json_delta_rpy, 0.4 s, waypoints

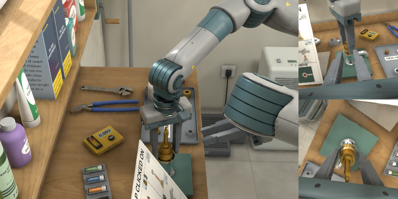R 676 63 950, 0 0 -100, 86 51 0, 51. L 566 45 1010, 90 14 -42, 16 -99 0, 26. Base. Camera 554 853 1775, 16 -76 -62, -98 -20 -1

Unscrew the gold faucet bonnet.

{"right": {"position": {"x": 0.1, "y": -0.6, "z": 0.0}, "rotation": {"roll": -0.1, "pitch": 0.1, "yaw": -43.4}}, "left": {"position": {"x": 0.0, "y": -0.1, "z": -0.1}}, "base": {"forward": 0.0, "left": 0.2, "turn_left": 0.0}}
